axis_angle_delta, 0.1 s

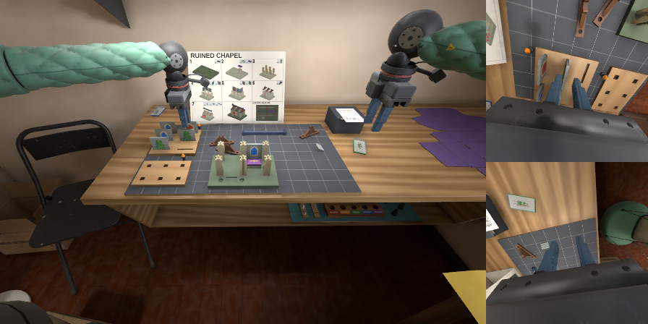R 705 -222 183, 1 -1 -100, -97 -23 0, 34. L 723 360 106, 0 0 -100, -97 -22 0, 22. Camera 144 20 462, 74 17 -65, 22 -98 0

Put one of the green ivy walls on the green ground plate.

right position: 0.0 0.0 0.0
left position: 0.1 0.8 -1.2; rotation: 0.97 -0.26 0.01 0.2
